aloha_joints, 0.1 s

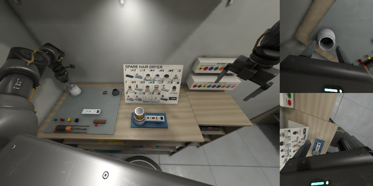R joints 141 35 -133 110 -68 34 -157, 485 -310 341, 0 0 -100, -73 -69 0, 110. L joints 94 45 -142 31 -63 42 35, 543 680 105, 0 0 -100, -77 -64 0, 67. Torso joints 747. Base. Camera 126 17 639, 64 14 -76, 21 -98 0
[1.648, 0.792, -2.478, 0.542, -1.094, 0.737, 0.609, 0.61, 2.459, 0.613, -2.316, 1.926, -1.184, 0.589, -2.740, 1.00, 0.747, 0.000, 0.000, 0.000]

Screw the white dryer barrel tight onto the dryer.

[1.618, 0.784, -2.475, 0.524, -1.072, 0.746, 0.620, 0.61, 2.458, 0.612, -2.316, 1.925, -1.184, 0.590, -2.741, 1.00, 0.747, 0.000, 0.000, 0.000]
